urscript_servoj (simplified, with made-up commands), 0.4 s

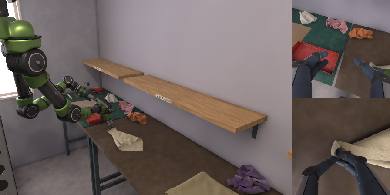R joints -31 27 57 34 -54 98, 607 136 825, 31 2 -95, 6 -100 0, 0, tips 0 -15 143, 12 -4 145, -12 -4 143. L joints 24 -5 120 48 -81 70, 557 323 1002, 69 16 -71, 23 -97 0, 64, tips 0 41 145, 12 -40 147, -12 -40 147. Torso joints 688. Base. Camera -34 -1310 1607, 52 78 -33, 83 -56 0
right: servoj([-0.5478, 0.4709, 0.9928, 0.5975, -0.9471, 1.7158])
right: rq_move(255)
right: set_thumb([0.000, -0.015, 0.143])
right: set_index([0.012, -0.004, 0.145])
right: set_middle([-0.012, -0.004, 0.143])
left: servoj([0.4141, -0.0869, 2.0871, 0.8307, -1.4129, 1.2146])
left: rq_move(125)
left: set_thumb([0.000, 0.041, 0.145])
left: set_index([0.012, -0.040, 0.147])
left: set_middle([-0.012, -0.040, 0.147])
set_torso([0.688])
set_base([0.000, 0.000, 0.0000])

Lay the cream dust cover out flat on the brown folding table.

right: servoj([-0.5608, 0.4339, 1.0703, 0.5765, -0.9427, 1.7342])
right: rq_move(41)
right: set_thumb([0.000, -0.063, 0.146])
right: set_index([0.012, 0.062, 0.147])
right: set_middle([-0.012, 0.063, 0.147])
left: servoj([0.4140, -0.0876, 2.0884, 0.8306, -1.4129, 1.2148])
left: rq_move(33)
left: set_thumb([0.000, 0.064, 0.146])
left: set_index([0.012, -0.063, 0.147])
left: set_middle([-0.012, -0.063, 0.147])
